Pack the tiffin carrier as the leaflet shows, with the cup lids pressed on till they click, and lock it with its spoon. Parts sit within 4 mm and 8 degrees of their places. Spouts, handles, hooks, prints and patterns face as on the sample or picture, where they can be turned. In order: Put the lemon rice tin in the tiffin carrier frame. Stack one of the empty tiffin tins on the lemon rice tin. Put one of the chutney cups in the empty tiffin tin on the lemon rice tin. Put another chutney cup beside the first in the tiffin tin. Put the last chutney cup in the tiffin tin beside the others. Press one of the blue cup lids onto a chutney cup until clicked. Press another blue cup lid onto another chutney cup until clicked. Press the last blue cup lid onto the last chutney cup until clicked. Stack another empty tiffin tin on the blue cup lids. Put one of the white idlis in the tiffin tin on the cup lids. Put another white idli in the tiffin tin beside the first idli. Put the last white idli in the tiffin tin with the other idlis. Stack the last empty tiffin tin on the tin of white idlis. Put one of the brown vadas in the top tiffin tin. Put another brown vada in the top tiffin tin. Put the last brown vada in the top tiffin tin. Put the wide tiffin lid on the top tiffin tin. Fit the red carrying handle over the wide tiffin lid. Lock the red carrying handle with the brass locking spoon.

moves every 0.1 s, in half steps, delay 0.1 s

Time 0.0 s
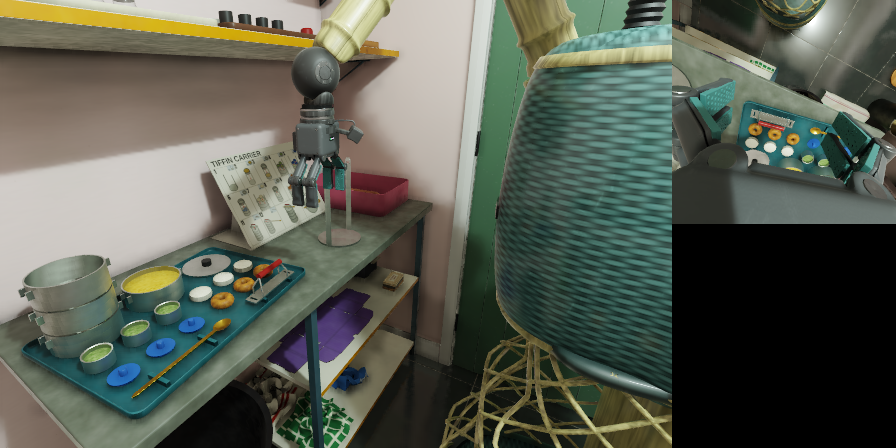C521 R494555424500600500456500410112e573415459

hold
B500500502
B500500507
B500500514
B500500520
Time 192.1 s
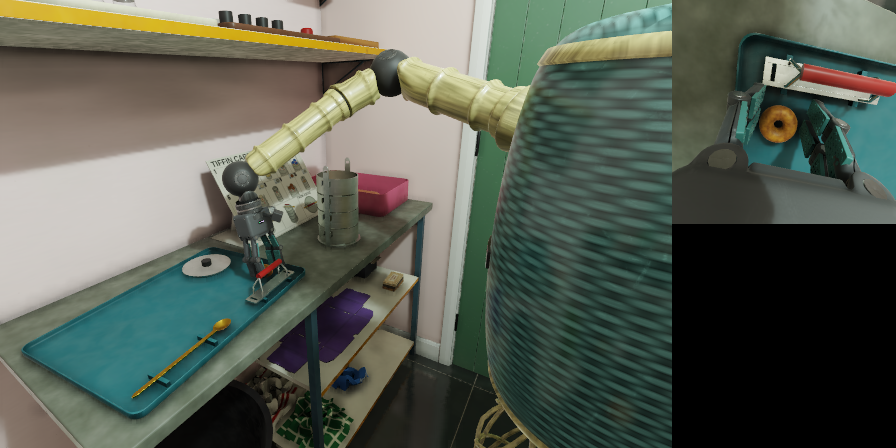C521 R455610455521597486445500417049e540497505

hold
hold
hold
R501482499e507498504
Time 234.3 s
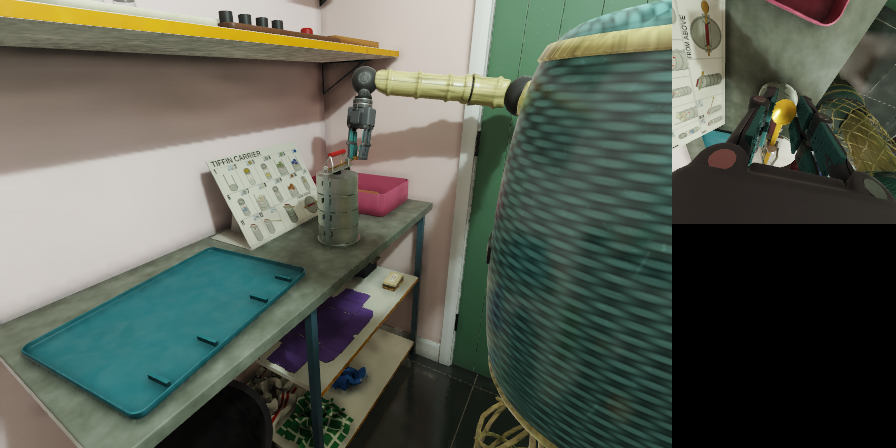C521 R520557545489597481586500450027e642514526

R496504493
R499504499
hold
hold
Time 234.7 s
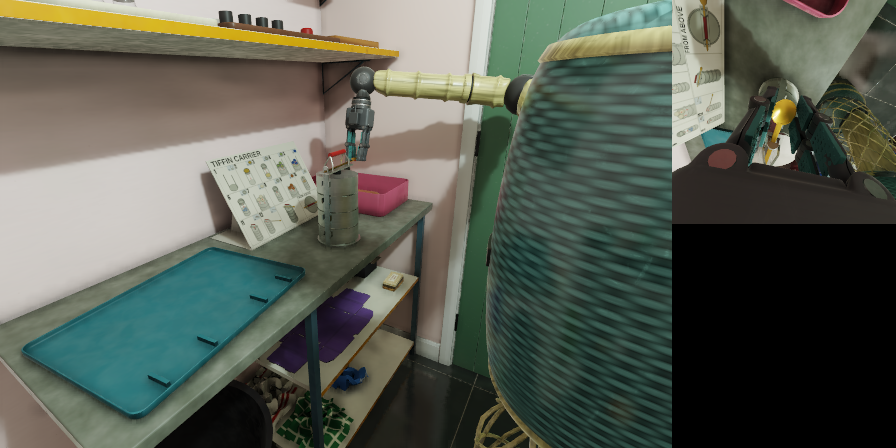C521 R519558544489597480586500450027e642514526

hold
hold
hold
R497496494
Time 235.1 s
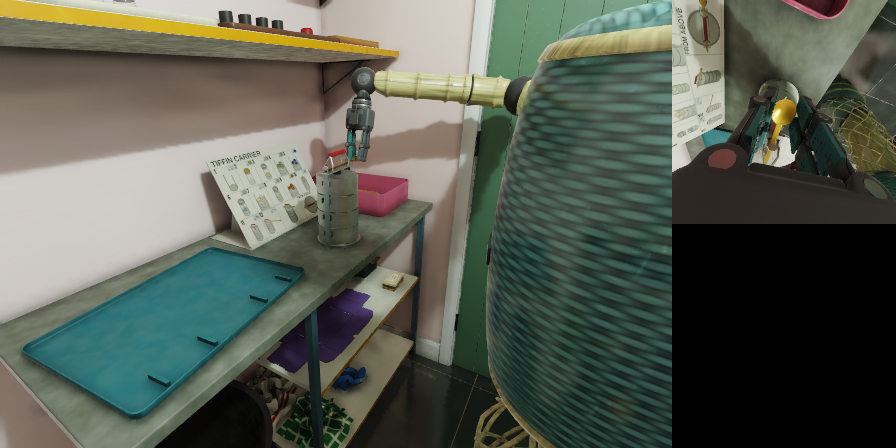C521 R519558544489597480586500450027e641513526

R496494493
R496494493
R497496494
R500498497
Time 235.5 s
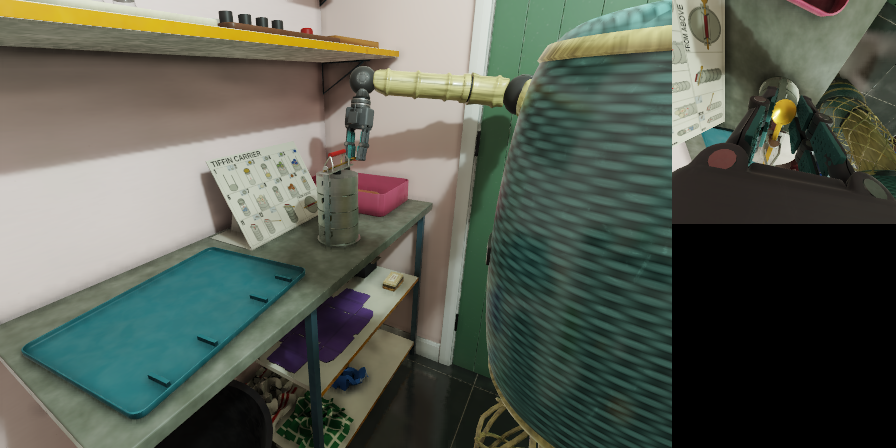C521 R518557542489597481586500450027e641513526

hold
hold
R499500499
R493498487
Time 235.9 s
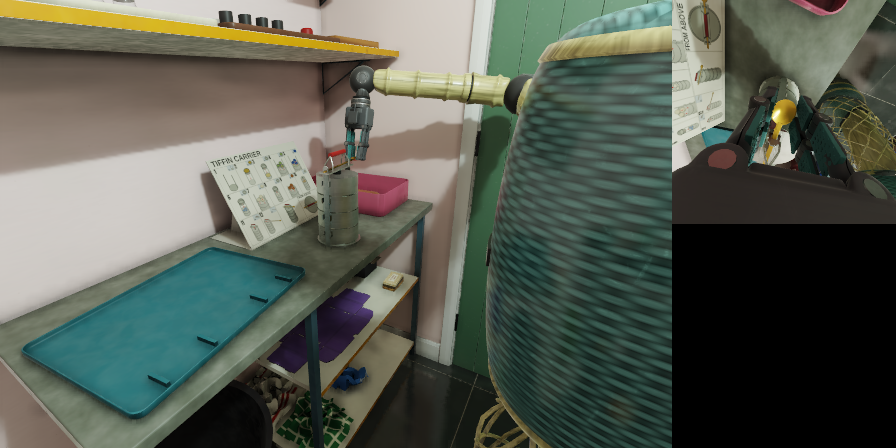C521 R518557543488597480586500450027e641513526

R488498476
R485498473
R484498474
R490498484
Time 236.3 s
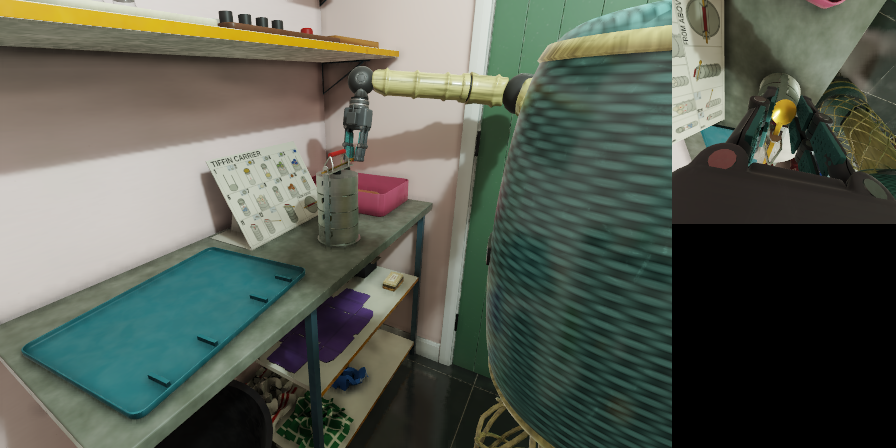C521 R516557539489597480586500450027e639512526

R497500494500500500515
R501500499
hold
hold
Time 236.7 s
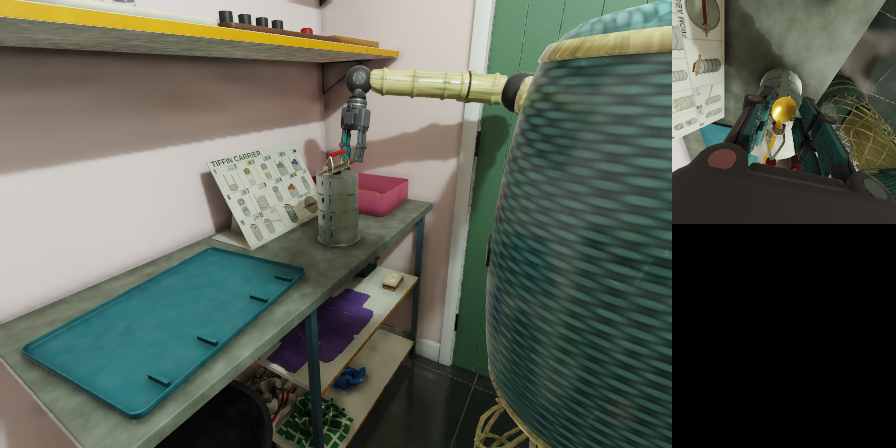C521 R515557537489597481586500450042e639512526

hold
hold
hold
hold
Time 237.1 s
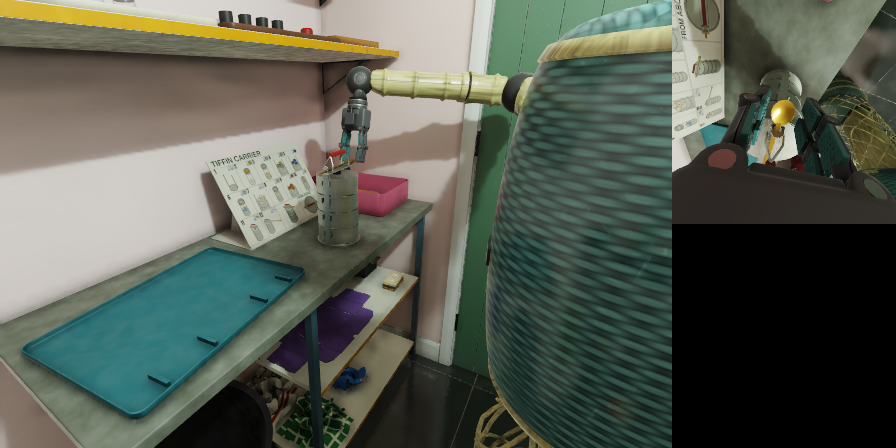C521 R515557537489597480586500450042e639512526

hold
R501500501
hold
hold
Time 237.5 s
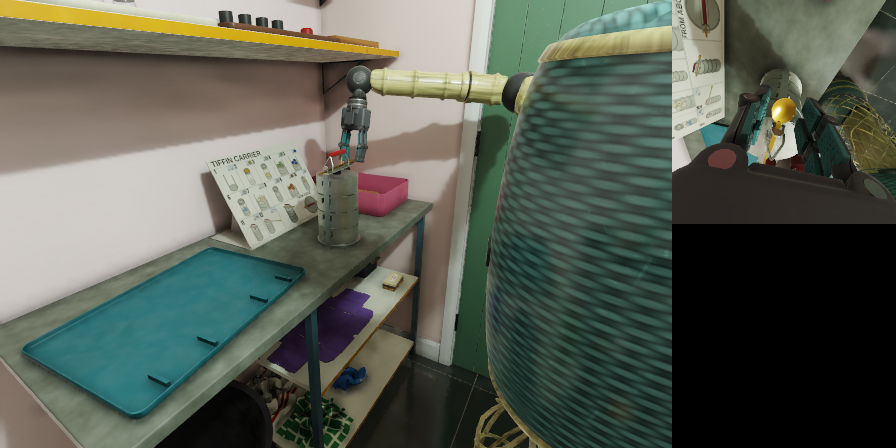C521 R515557538489597480586500450042e640512526

hold
hold
R500482497
R503468497e500502500
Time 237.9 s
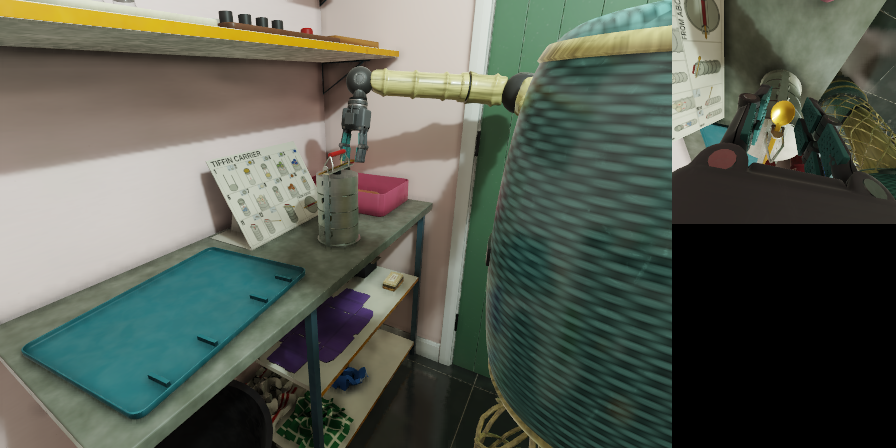C521 R515556538489597480586500450042e640512526

R514466495
R529476489
R540482476
R546490462
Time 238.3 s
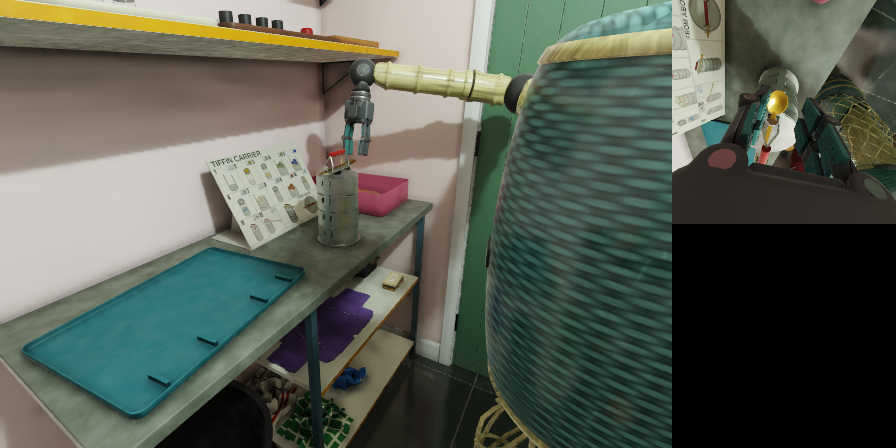C521 R520551536488597481586500450042e645515525

R548490457
R548486460
R546492470
R539498480
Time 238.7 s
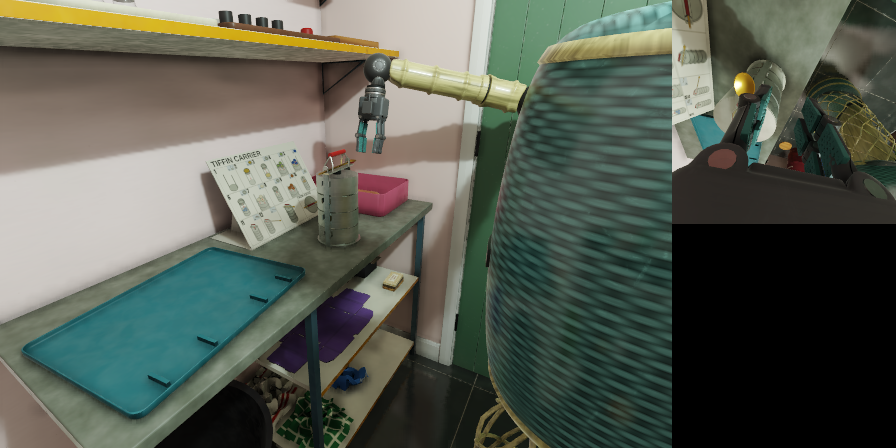C521 R532548527488597481586501450042e654522523

R520500489
R504500496
hold
hold
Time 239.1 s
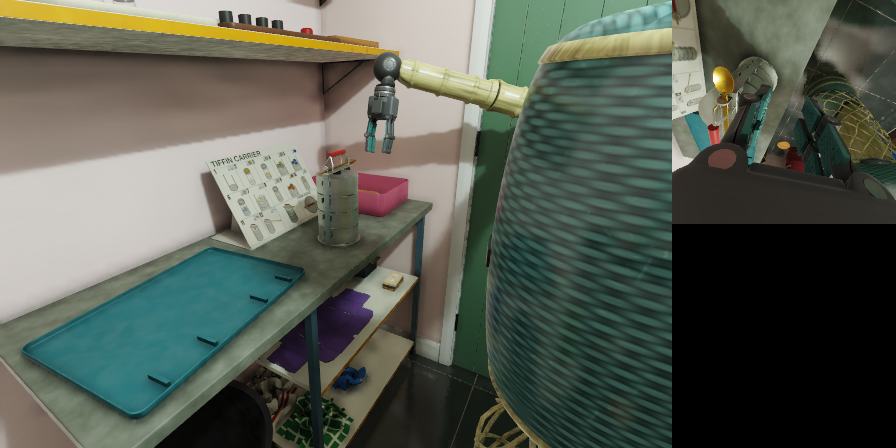C521 R535549527488597480586500450042e656524522

R484498507
R467500518
R450504528
R437504535
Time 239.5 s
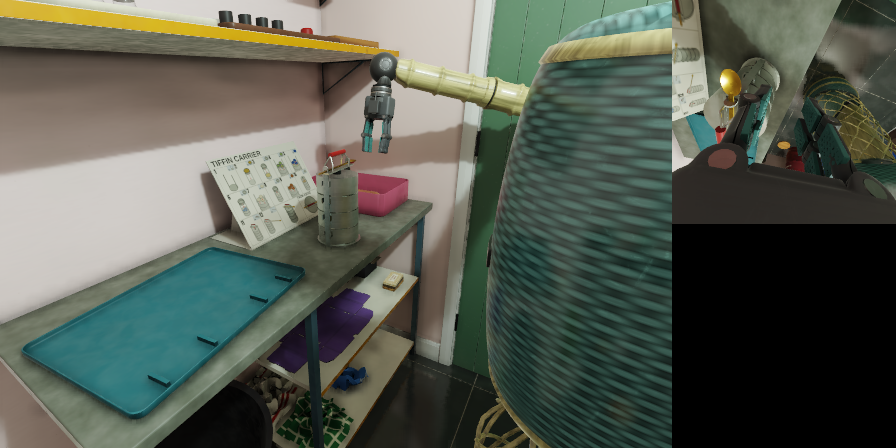C521 R530549529489597480586500450042e651519524

R435504537
R441508534501500501500
R460520522
R481534509
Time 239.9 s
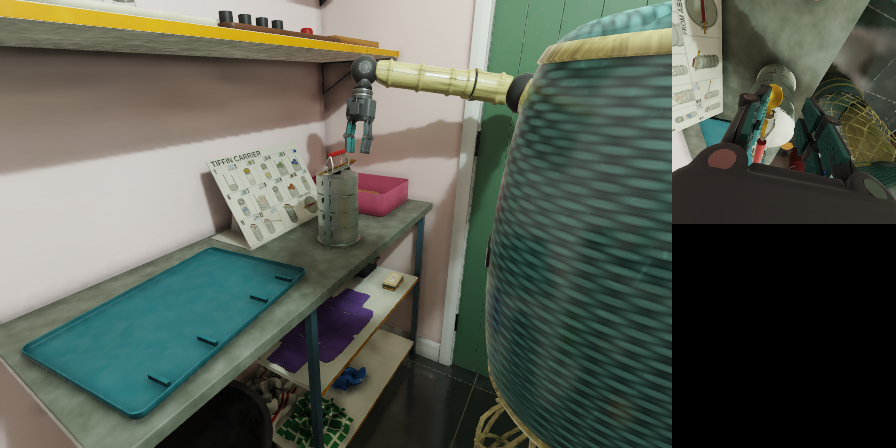C521 R517551537489597480587500450042e640511526

R496532501
R499524499
hold
R501502499
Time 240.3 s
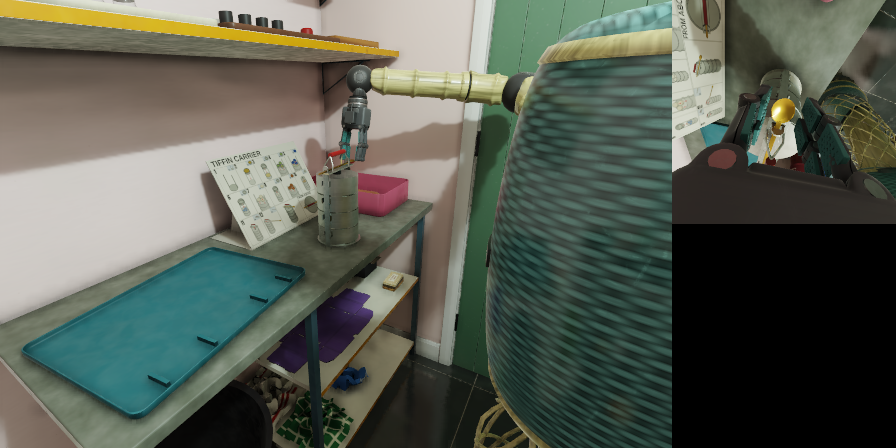C521 R515557538488597480587500450042e639512526

R501498499500500500476
hold
hold
hold
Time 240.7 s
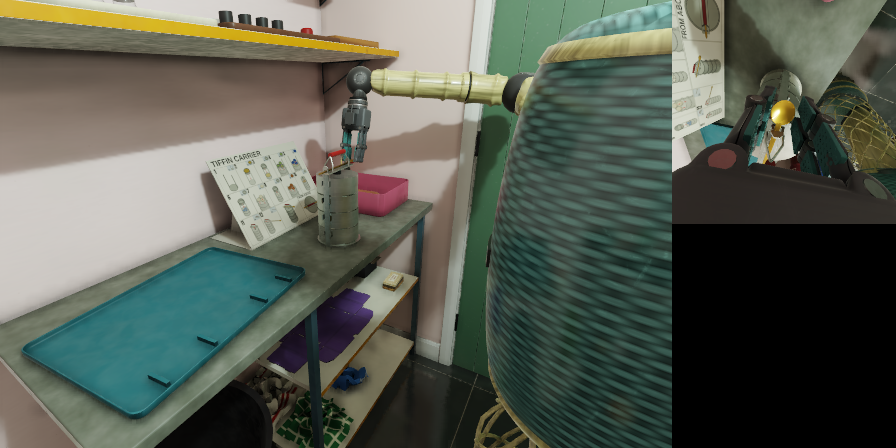C521 R515557538488597480587500450028e640512526

hold
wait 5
R503500503
R507500507
hold
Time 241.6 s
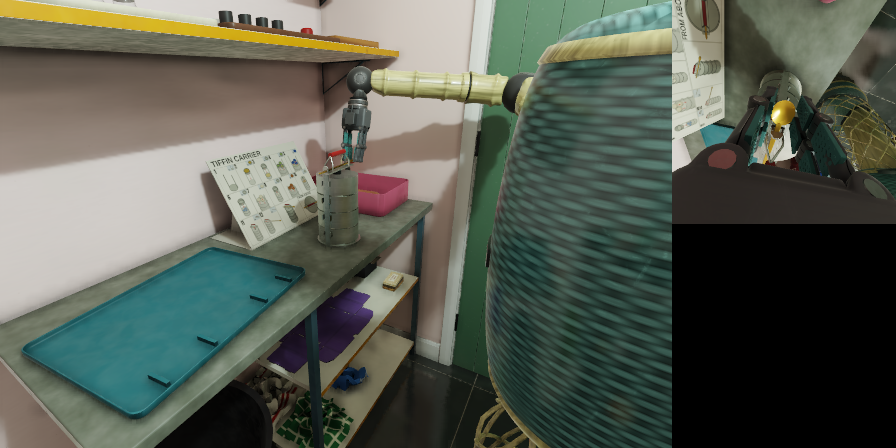C521 R516557539488597480587500450028e640513526

R501500501501500499514
hold
hold
hold
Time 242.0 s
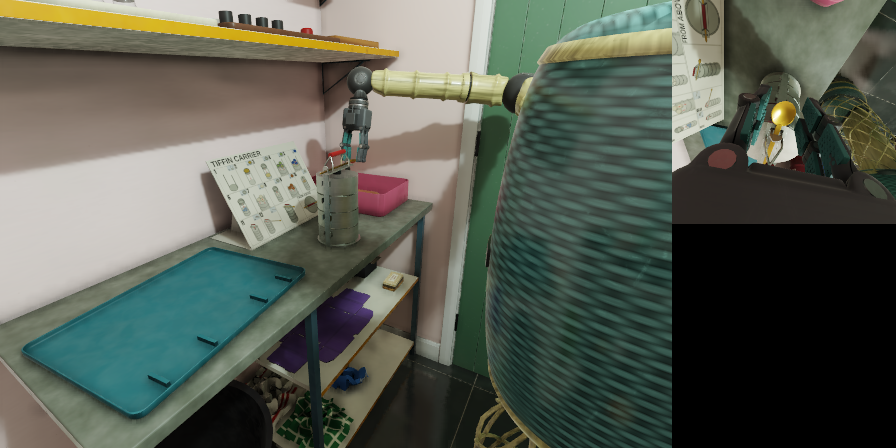C521 R516558539489597481587500450042e640512526

R500498497
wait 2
R499484499
R501470499
R512466492
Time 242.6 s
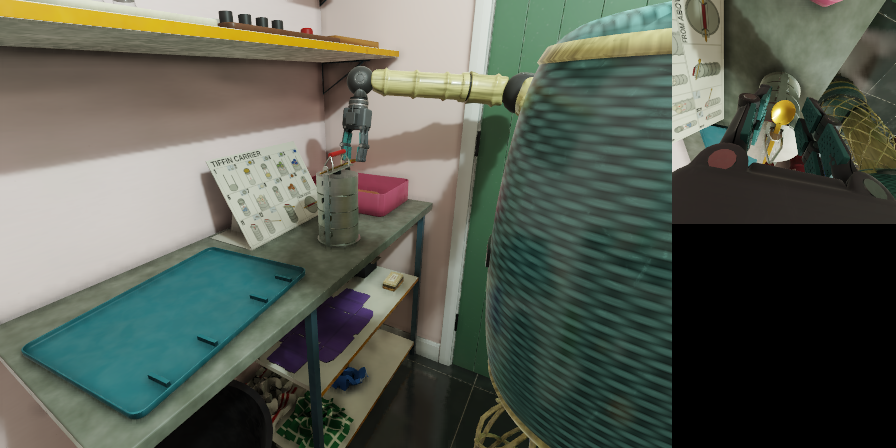C521 R516555539489597481587500450042e640512526

R523472484
R536482471
R546492462
R553492460
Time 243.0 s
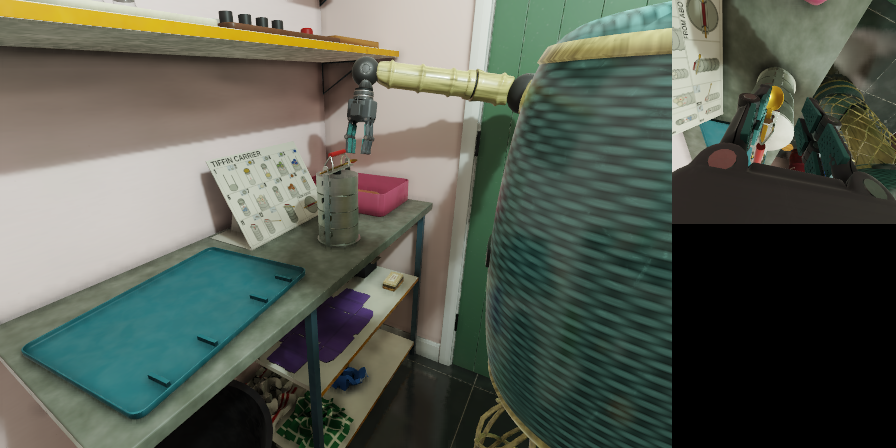C521 R523551535489598481586500450042e647516525

R556488463
R550490472
R539496483
R520498492
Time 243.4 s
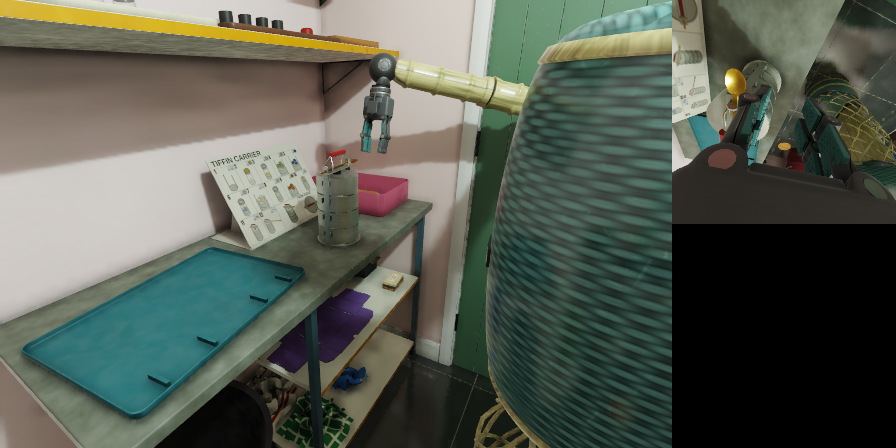C521 R534549528488597481587501450042e656524522

hold
hold
hold
hold
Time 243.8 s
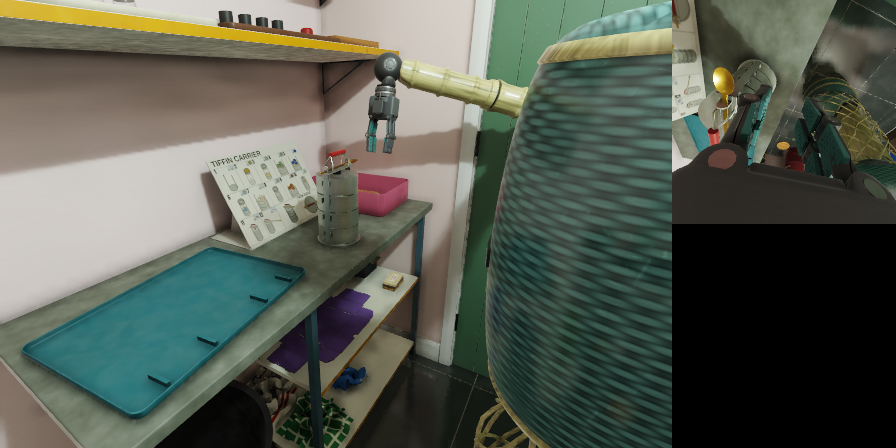C521 R536549528489597481587500450042e657525522

hold
hold
hold
hold
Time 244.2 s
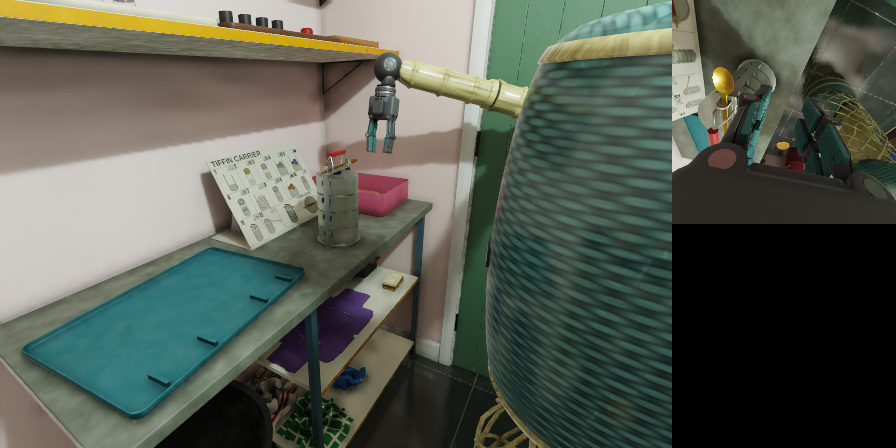C521 R536549528489597481587500450042e657525522

hold
hold
hold
hold
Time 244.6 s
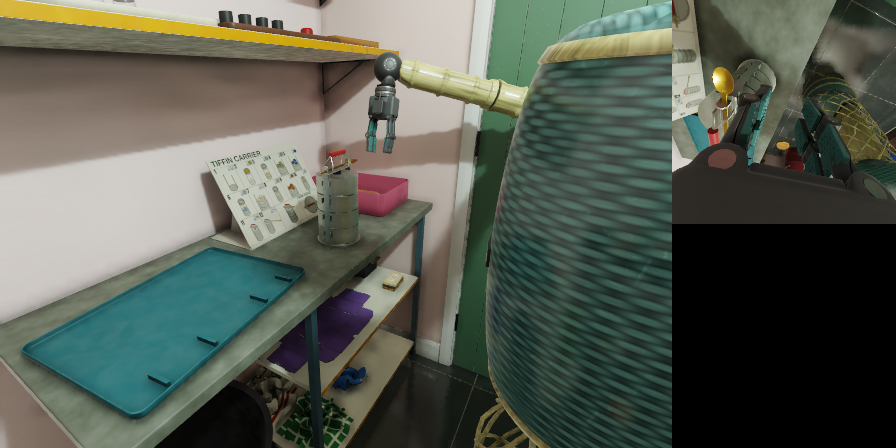C521 R536549528489597481587500450042e657525522

done
